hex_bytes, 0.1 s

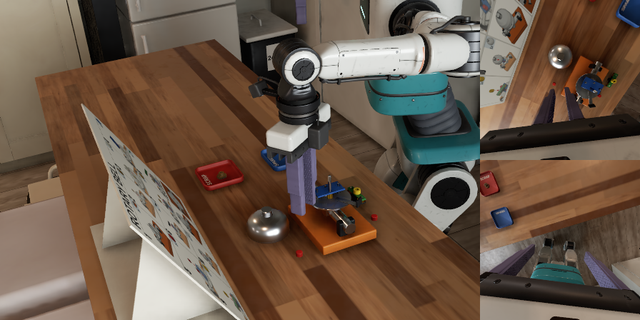R 112 450 1504, 0 100 0, 7 0 100, 128. L 55 598 874, 0 100 1, 58 -1 82, 25. Base. Camera 1616, -5 50 87, 100 9 0

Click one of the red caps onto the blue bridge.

8008008008008008000008057C08C580080271DCDC800800800
